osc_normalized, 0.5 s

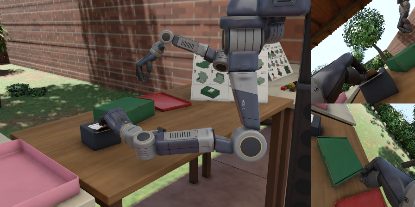R 641 -174 950, 0 1 -100, 88 48 0, 0, tips 14 43 124, 21 52 126, 4 51 125, -12 51 122, -28 53 109. L 528 269 884, 81 -35 -47, -43 19 -88, 0, tips 15 -38 125, 21 -52 126, 4 -52 125, -13 -51 122, -27 -52 109. Base. Camera -116 1090 1255, 46 -84 -28, -88 -48 -3

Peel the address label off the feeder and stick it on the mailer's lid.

[0.074, -0.058, 0.008, -0.013, 0.010, 0.035, 1.00, 0.000, 0.000, 0.000, 0.000, 0.000, 0.000, 0.000, 0.000, 0.000, 0.000, 0.000, 0.000, 0.000, 0.000, 0.000, -0.002, -0.004, 0.347, 0.000, 0.000, 0.000, 1.00, 0.013, -0.079, -0.038, -0.005, 0.053, -0.021, 0.005, 0.043, -0.016, 0.000, 0.026, 0.000, 0.002, 0.029, 0.000, 0.000, 0.000, 0.000]
